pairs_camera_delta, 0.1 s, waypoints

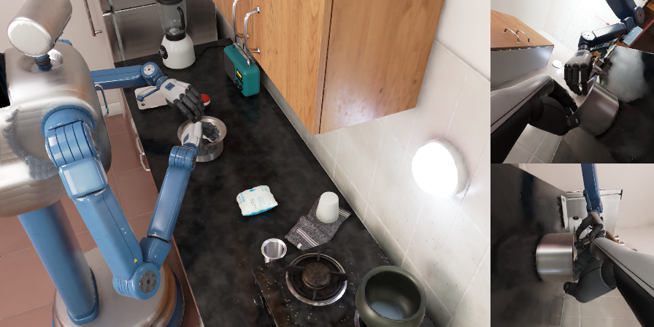R -135 -76 1970, 63 8 77, -47 -75 46, 11, tips 21 49 176, 30 77 179, 6 86 178, -18 76 173, -39 77 155. L -216 -186 2075, 62 73 29, -37 -5 93, 10, tips 22 -55 177, 30 -85 178, 6 -87 178, -18 -76 173, -39 -77 155. Camera 1406, -3 -72 -70

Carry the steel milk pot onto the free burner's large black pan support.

R: position x=+0 y=+0 z=-1 rotation rx=+0.3 ry=-0.1 rz=-0.1 grip=-6 thumb thumb_x=+0 thumb_y=+7 thumb_z=+0 index index_x=+0 index_y=-1 index_z=+0 middle middle_x=+0 middle_y=+0 middle_z=+0 ring ring_x=+0 ring_y=-2 ring_z=+0 little little_x=+0 little_y=+1 little_z=+0 | L: position x=+0 y=+0 z=+1 rotation rx=+0.3 ry=-0.3 rz=-0.5 grip=-4 thumb thumb_x=+1 thumb_y=-5 thumb_z=-2 index index_x=+0 index_y=+4 index_z=-1 middle middle_x=+0 middle_y=+2 middle_z=-1 ring ring_x=+0 ring_y=-3 ring_z=+0 little little_x=+0 little_y=-5 little_z=+0
